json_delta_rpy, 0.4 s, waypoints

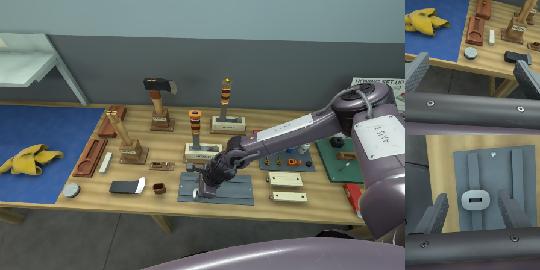R 398 -56 63, 11 40 -91, 96 -27 -1, 63. L 265 542 304, 88 -24 -42, -22 -97 10, 110. Base. Head -13 52. Camera 127 -15 760, 60 -14 -79, -22 -97 0

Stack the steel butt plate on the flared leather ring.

{"right": {"position": {"x": 2.7, "y": 0.2, "z": -36.6}, "rotation": {"roll": -0.3, "pitch": -0.4, "yaw": -0.3}}, "left": {"position": {"x": -0.2, "y": -0.2, "z": 0.2}, "rotation": {"roll": 0.1, "pitch": -0.1, "yaw": 0.0}}, "base": {"forward": -0.2, "left": 0.0, "turn_left": 0.0}}
